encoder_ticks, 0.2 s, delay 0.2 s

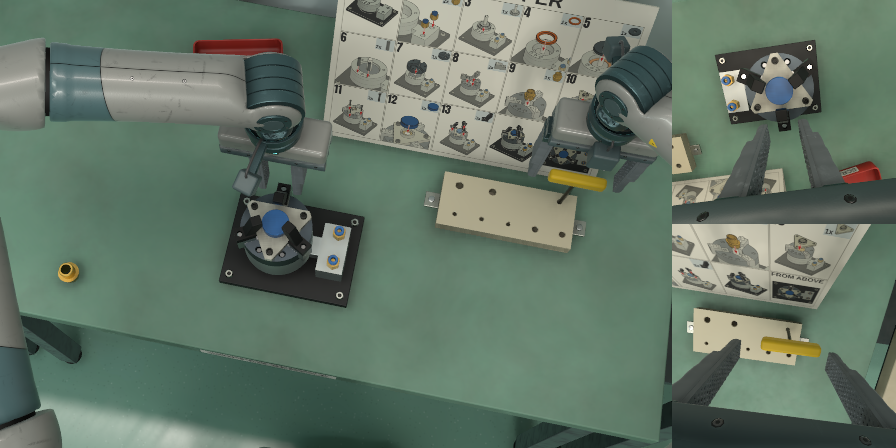R joints 95 49 -96 97 -87 88 52, 630 -317 148, 0 0 -100, -7 -100 0, 105. L joints 108 25 -109 107 102 -75 74, 562 79 164, 0 0 -100, 7 100 0, 36. Torso joints 679. Base. Camera 119 -40 1328, 32 3 -95, 13 -99 1
3133,2609,961,3153,1059,3046,2636,105,3277,2330,803,3264,3214,1200,2887,36,679,0,0,2048

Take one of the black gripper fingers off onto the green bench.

3133,2609,961,3153,1059,3046,2636,105,3243,2324,775,3267,3171,1236,2901,36,679,0,0,2048
